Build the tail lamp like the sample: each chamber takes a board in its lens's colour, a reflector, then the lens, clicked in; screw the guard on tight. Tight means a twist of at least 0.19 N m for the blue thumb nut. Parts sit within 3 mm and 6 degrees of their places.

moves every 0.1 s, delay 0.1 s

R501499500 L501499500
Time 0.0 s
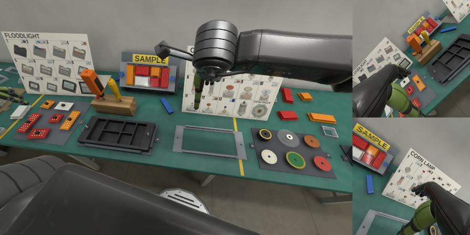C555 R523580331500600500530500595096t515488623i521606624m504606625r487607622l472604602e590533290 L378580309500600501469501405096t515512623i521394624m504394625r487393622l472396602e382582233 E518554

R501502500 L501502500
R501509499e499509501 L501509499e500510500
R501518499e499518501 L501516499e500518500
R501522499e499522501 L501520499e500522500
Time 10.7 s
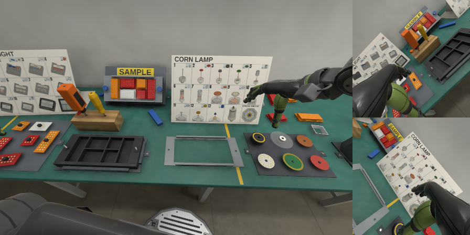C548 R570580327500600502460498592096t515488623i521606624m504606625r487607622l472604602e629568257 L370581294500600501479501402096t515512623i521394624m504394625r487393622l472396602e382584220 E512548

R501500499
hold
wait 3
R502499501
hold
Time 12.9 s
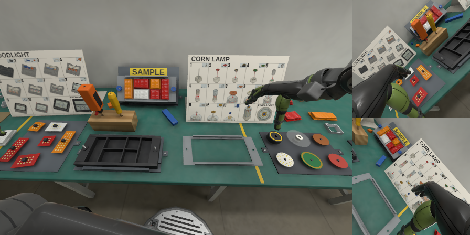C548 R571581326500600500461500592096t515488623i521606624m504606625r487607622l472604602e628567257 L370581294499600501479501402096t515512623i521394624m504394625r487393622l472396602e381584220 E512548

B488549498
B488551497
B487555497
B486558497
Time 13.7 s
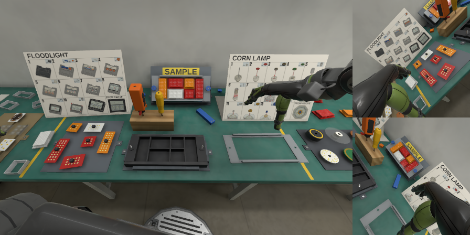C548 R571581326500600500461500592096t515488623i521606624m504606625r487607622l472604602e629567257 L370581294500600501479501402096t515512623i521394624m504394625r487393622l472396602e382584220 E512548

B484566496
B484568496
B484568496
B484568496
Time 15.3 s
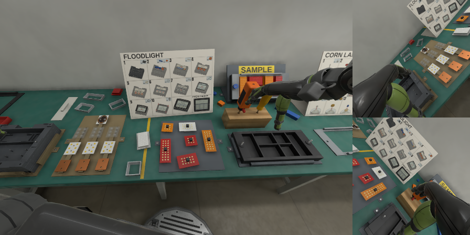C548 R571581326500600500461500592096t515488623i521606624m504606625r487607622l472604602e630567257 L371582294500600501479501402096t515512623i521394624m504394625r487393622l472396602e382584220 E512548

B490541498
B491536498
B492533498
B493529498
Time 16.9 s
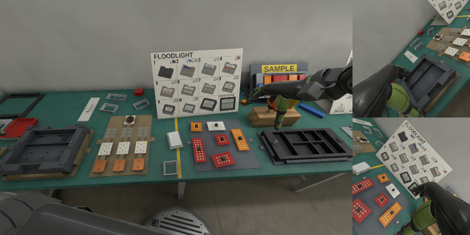C548 R571581326500600500461500592096t515488623i521606624m504606625r487607622l472604602e629567257 L370581294500600501479501402096t515512623i521394624m504394625r487393622l472396602e382584220 E512548

Ri496500500m500457488r500467498l502482507
Ri495500500m501442464r502439474l505451500
Rm502458455r502447453l507438474
Ri498500500m502482467r504472453l505458454
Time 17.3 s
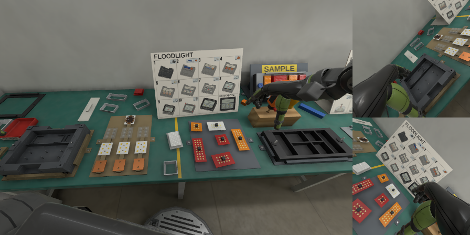C548 R571581326500600500461500592081t515488623i517606624m504562611r486568617l474581609e629567257 L370581294500600501479501402096t515512623i521394624m504394625r487393622l472396602e382584220 E512548

Rm501496486r502494474l503485462
Rm500498493r500499492l500501482
Rr500500494l501501493
Rm500500497 Lm500501500
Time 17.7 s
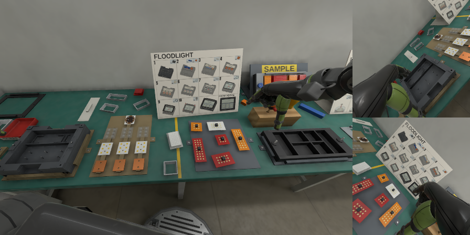C548 R571581326500600500461500592072t515488623i515605624m506544577r490540570l478538563e629567257 L370581294500600501479501402096t515512623i521394624m504394625r487393622l472396602e382584220 E512548

Rr500500498 Li498500500m500512501r500507501l500501501
Rr500500499 Li496500500m500543488r500533498l502518507
Li495500500m501557464r502561474l505549500
Lm502542455r502554453l507562474
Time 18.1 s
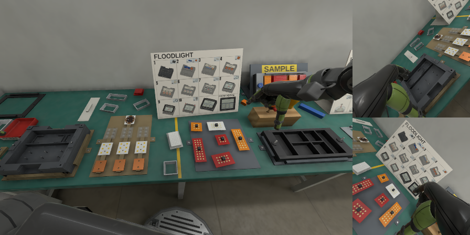C548 R571581326500600500461500592072t515488623i515606624m506544575r490540567l479539560e629567257 L370581294500600501479501402093t515512623i519394624m504413624r487406623l472401605e382584220 E512548

Li498500500m502518467r504529453l505542454
Lm501504486r502506474l503514460
Lm500502493r500501491l500500481
Lr500500495l501499494
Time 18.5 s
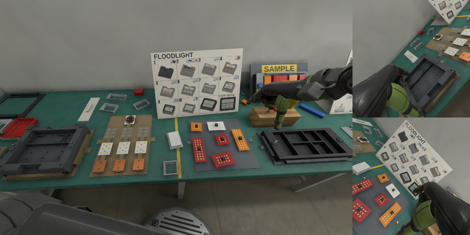C548 R571581326500600500461500592072t515488623i515606624m506544575r490540566l479539560e629567257 L370581294500600501479501402072t515512623i515395624m506456579r490460572l478462566e382584220 E512548

R499504503500501500500t500510502i500490502 Lr500499496
R494511510500504500500t500512502i500489502 Lr500500498
R488520518500507500500t500513501i500486501 Lr500500499
R483528525500509500500t500510500i500489500
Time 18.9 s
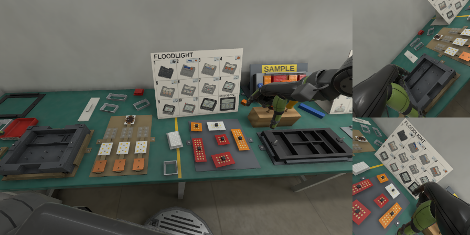C548 R570583328500600500463500593059t515496625i515597626m506544575r490540566l479539560e628569259 L370581294500600501479501402072t515512623i515394624m506457575r490460567l479461560e382584220 E512548

R480535530500511500500t500509499i500490499
R479536531500512500500t500510500i500490500
R479535530500512500500t500510500i500490500
R479535530500511500500t500509500i500495500
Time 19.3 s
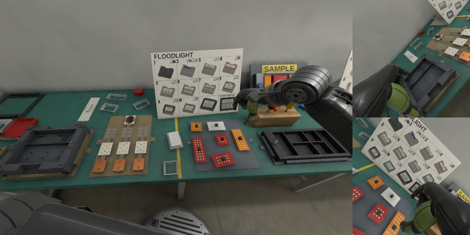C548 R561597339500600500478500598040t515509624i515583625m506544575r490540566l479539560e620575268 L370581294500600501479501402072t515512623i515394624m506457575r490460567l479461560e382584220 E512548

R483530526501510500500t500502500i500496500
R488523518501507500500t500502500
R493515511501505500500t500500499i500498500
Rt500508499i500491499m500500498r500500499l500500499
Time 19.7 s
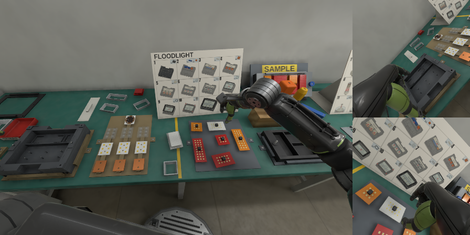C548 R554610350500600499492501600030t515515625i515576626m506544575r490540566l479539560e611582276 L370581294500600501479501402072t515512623i515394624m506457575r490460567l479461560e382584220 E512548

Rt500502500i500497500m500500499r499500500l499500500
Ri500502500m500500501r500500501l500500501
R501500500m500500501r500500501l500500501
R498501498t500504500i500495500
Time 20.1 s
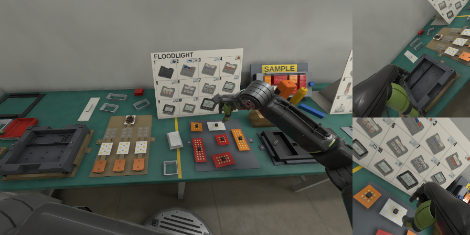C548 R553611351500600500494500600024t515519624i516573625m506544574r490540566l478539560e610583277 L371581294500600501479501402072t515512623i515394624m506457575r490460567l479461560e382584220 E512548

R492504492t500505500i500495500
R491511490500500499500t500505500i500495500
R495523495t500505500i500495500
R499528499t500504500
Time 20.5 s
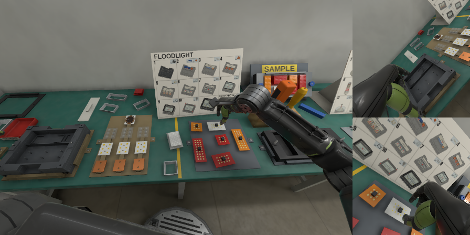C548 R550614348500600500494500600019t515523624i516570625m506543574r490540567l479539560e609585277 L370581294500600501479501402072t515512623i515394624m506457575r490460567l479461560e382584220 E512548

R499523500t500501500i500499500
R499514500t500505499i500495499r500500499l500500499
Rt499502500i499499500
Rt500506499i500493499m500500499
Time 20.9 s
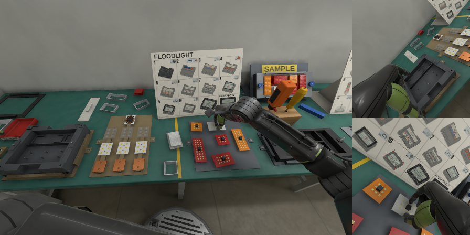C548 R549623348501600500494500600013t515527624i516566625m506543574r490540566l478539560e608589275 L370581294500600501479501402072t515512623i515394624m506457575r490460567l479461560e382584220 E512548

Rt501512497i502487497m500500497r500500497l501501498
R501502499t501513496i502487496m500500497l501501497
R501500500t501508498i501493498m500500497r500500497 L503500505t500490502i500510502
R501499500499500501500m500500497r500500497l501500498 L507503515500500501500t500488502i500511502
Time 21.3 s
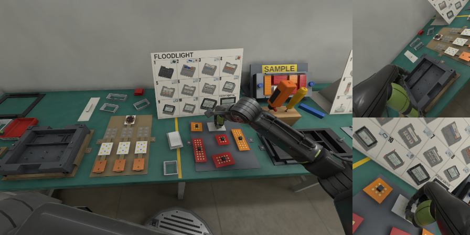C548 R549624348501600500494500600001t516534623i517557624m506544572r490540564l479540557e608589275 L371581294500600501479501402072t515512623i515394624m506457575r490460567l479461560e382584220 E512548

R502498500m500500497r500500497l500500498 L511506528500499502500t500487501i500514501
R502498501t500507498i501493498m500500497r500500497l500500498 L515509539500499502500t500490500i500511500e492497520
Rm500500497r500500497l500500498 L518511545501499502500t500491499i500510499e492500527
L519512548501499503500t500500499i500501500m500500499e492497528
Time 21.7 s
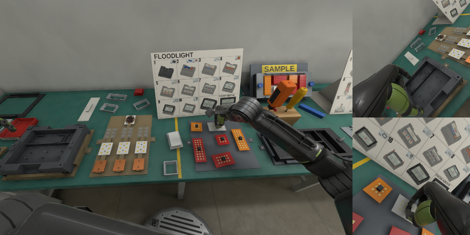C548 R549623348500600499494501600001t516535623i516558624m506544568r490540560l479540555e608589275 L374584305498600500480500402048t515497625i515411626m506457575r490460567l479461560e380583225 E512548

R501495500t501508498i501492498m500500497r500501498l500501498 L519511548501499503500t500494500i500506500m501500498r500499498l500500498e491490527
R501487499 L519511547501499503500t500499500i500502500m501500500r500500499l500500499e490484526
R506477497e506487503 L518512547501499503500t500494500i500507500m500500499r500500499e490481527
R516467493t501509498i501491497m500501498r500501499l500501499 L518512547501499503500t500499500i500501500m500500501r500500501l500500501e491477530
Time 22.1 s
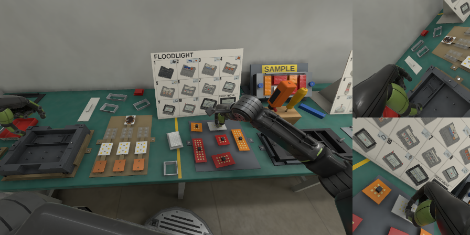C548 R549621348500600499494501600001t515535623i516557625m506544565r490540558l478541552e608588275 L382590326494600501482500402039t515491624i515418626m506457574r490460565l479461559e375579237 E512548

R528469488 L518511547502499502500t500499500i500498500e494478534
R540481483499500501500 L519511547502499502500e496477536
R548492480r499501499 L519511547502498503500e498472538
R551497479499500501500 L518511547501498503500
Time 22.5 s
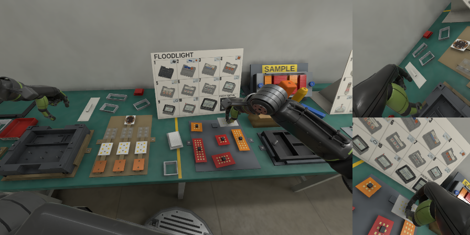C548 R560610344500600499494501600001t515535624i516557625m506545563r490541557l478542551e617581270 L390595347491600501483500402038t515490624i515417626m506457574r490460566l479461560e372568252 E512548

R549499479499500501500 L517510547501499503500
R549499479499500501500 L518512548501499503500
R550499479 L518512548502499503500
R550499480499500501500 L517511547502499502500e526460551
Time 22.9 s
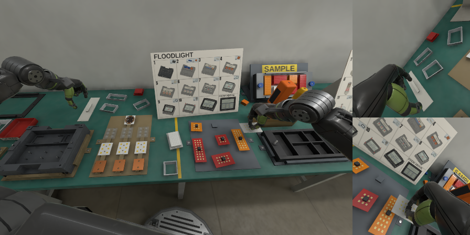C548 R581609335499600498494502600001t515535624i516557625m506545563r490542556l478542551e628577252 L397600368486599501484499401038t515490624i515417625m506457575r490460566l479461560e375551271 E512548

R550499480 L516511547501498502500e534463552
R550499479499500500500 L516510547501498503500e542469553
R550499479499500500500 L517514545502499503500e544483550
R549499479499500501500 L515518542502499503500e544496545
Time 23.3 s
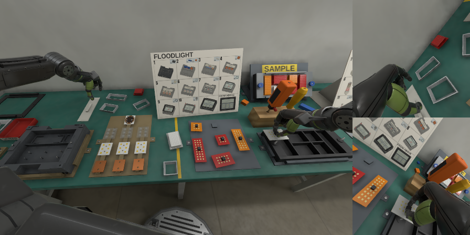C548 R603609326498600496494504600001t515535624i516557625m506545563r490542556l478542551e634569234 L404606388482598501486499401038t515490624i515417625m506457575r490460566l479461560e389535294 E512548

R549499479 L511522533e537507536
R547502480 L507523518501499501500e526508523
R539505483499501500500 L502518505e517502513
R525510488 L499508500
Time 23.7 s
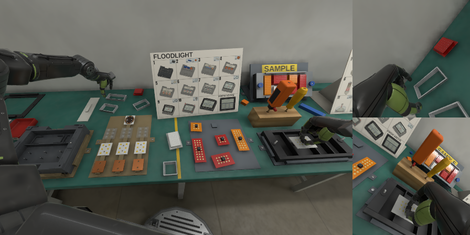C549 R624610317497600495494505600001t515535624i516557625m506545563r490542556l478542551e636561220 L409615402480598501487499401038t515490624i515417625m506457575r490460566l479461560e404536309 E512548

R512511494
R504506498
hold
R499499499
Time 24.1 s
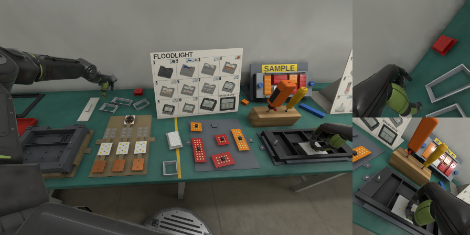C548 R631614315497600494495506600001t515535624i516557625m506545563r490542556l478542551e636560218 L409617402480598502488500401038t515490624i515417625m506457575r490460566l479461560e406536310 E512548

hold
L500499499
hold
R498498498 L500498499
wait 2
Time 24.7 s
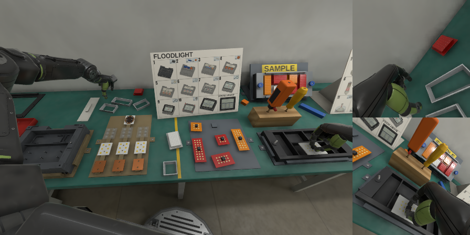C548 R631614314497600494495506600001t515535624i516557625m506545563r490542556l478542551e636559218 L409617402480598502488500401038t515490624i515417625m506457575r490460566l479461560e406536310 E512548

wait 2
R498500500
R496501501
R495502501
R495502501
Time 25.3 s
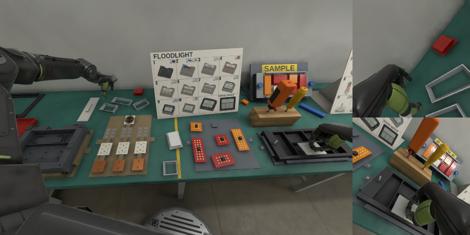C548 R630614315497600494495506600001t515535624i516557625m506545563r490542556l478542551e636560218 L409617402480598502488500401038t515490624i515417625m506457575r490460566l479461560e406536310 E512548

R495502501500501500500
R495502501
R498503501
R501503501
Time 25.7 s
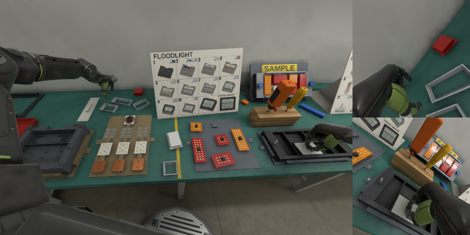C548 R628615315497600494495506600001t515535624i516557625m506545563r490542556l478542551e636561219 L409617402480598502488500401038t515490624i515417625m506457575r490460566l479461560e406536310 E512548

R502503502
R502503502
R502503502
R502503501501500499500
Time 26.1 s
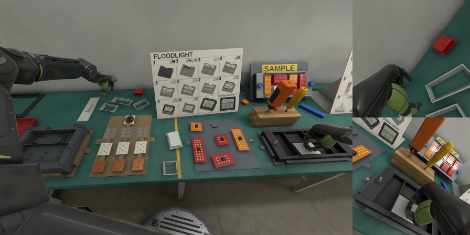C548 R629617316497600494496506600001t515535624i516557625m506545563r490542556l478542551e636562220 L409617402480598502488500401038t515490624i515417625m506457575r490460566l479461560e406536310 E512548

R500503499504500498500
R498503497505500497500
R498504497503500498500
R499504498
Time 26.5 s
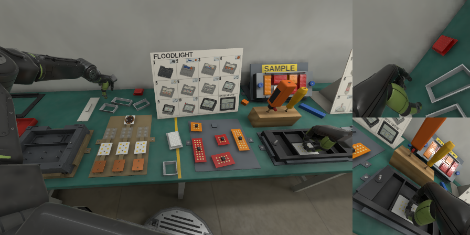C548 R629619317499600498495502600001t515535624i516557625m506545563r490542556l478542551e636561219 L409617402480598502488500401038t515490624i515417625m506457575r490460566l479461560e406536310 E512548

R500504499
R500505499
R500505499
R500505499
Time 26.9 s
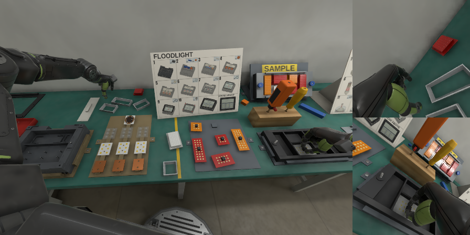C548 R629622316500600499495501600001t515535624i516557625m506545563r490542556l478542551e636561218 L409617402480598502488500401038t515490624i515417625m506457575r490460566l479461560e406536310 E512548

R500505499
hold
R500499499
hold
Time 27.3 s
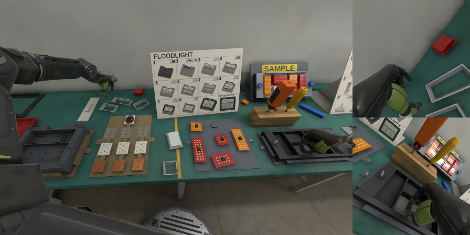C548 R629623316500600499495501600001t515535624i516557625m506545563r490542556l478542551e636562218 L409617403480598502488500401038t515490624i515417625m506457575r490460566l479461560e406536310 E512548

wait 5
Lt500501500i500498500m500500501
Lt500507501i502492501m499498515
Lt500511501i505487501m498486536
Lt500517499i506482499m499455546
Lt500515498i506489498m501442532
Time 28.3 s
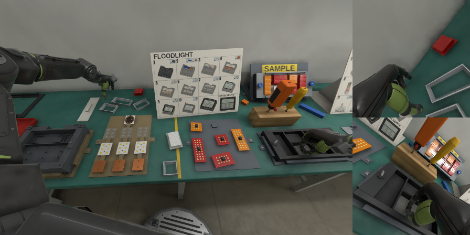C548 R629623316500600499495501600001t515535624i516557625m506545563r490542556l478542551e636562218 L409617402480598502488500401050t515497625i518408627m505455593r490460566l479461560e406536310 E512548

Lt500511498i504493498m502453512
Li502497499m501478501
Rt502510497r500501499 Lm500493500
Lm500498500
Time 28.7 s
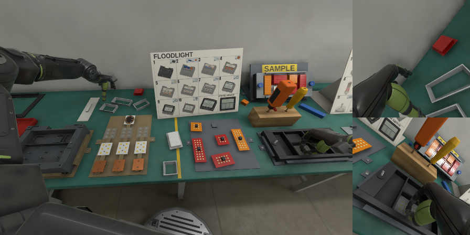C548 R629623316500600499495501600001t515535624i516557625m506545563r490542556l478542551e636562218 L409617402480598502488500401096t515512623i523398626m506396625r490460566l479461560e406536310 E512548

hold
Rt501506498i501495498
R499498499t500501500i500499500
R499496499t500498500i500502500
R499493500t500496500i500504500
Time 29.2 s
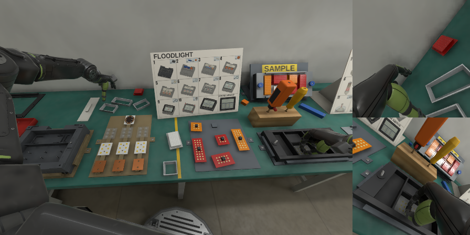C548 R629623316500600499495501600002t515535624i516557625m506545563r490543556l478542551e636561218 L409617402480598502488500401096t515512623i524396625m506394625r490460566l479461560e406536310 E512548

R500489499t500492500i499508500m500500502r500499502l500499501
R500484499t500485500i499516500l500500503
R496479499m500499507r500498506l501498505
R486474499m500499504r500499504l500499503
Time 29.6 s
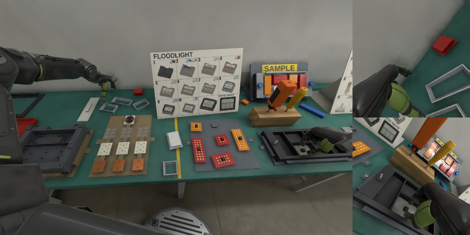C548 R629619316500600499496501600015t515526624i515567625m506545564r490542557l478541552e636560218 L409617402480598502488500401096t515512623i524396625m506394625r490460566l479461560e406536310 E512548

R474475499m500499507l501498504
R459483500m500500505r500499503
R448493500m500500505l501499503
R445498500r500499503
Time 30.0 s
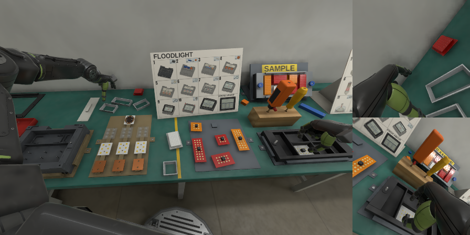C548 R618610316500600499496501600026t515518624i515575625m506543572r490540562l479539557e636560218 L409617402480598502488500401096t515512623i524396625m506394625r490460566l479461560e406536310 E512548

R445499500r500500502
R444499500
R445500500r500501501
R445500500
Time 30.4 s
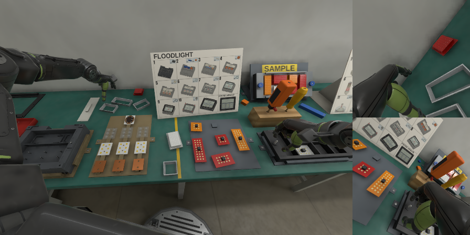C548 R594610317500600499496500600027t515517624i515575625m506544574r490540565l479539559e635567227 L409617402480598502488500401096t515512623i524396625m506394625r490460566l479461560e406536310 E512548

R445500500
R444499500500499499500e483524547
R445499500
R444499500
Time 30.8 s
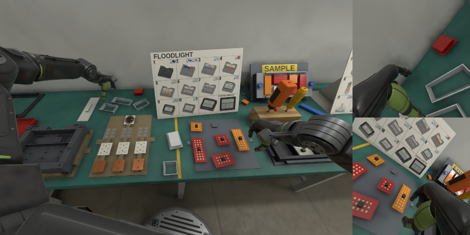C548 R571610317500600500496500600027t515517624i515575625m506544574r490540566l479539559e630578245 L409617402480598502488500401096t515512623i524396625m506394625r490460566l479461560e406536310 E512548

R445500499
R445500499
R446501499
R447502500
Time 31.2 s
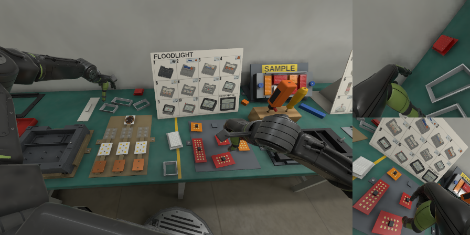C548 R547610317500600500495500600027t515517624i515575625m506544574r490540566l479539559e615587267 L409618402480598502488500401096t515512623i524396625m506394625r490460566l479461560e406536310 E512548

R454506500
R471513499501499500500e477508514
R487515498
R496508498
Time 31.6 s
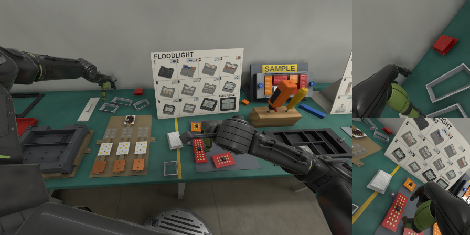C549 R528613317501600500495500600027t515517624i515575625m506544574r490540566l479539559e600592279 L409618402480598502488500401096t515512623i524396625m506394625r490460566l479461560e406536310 E512548

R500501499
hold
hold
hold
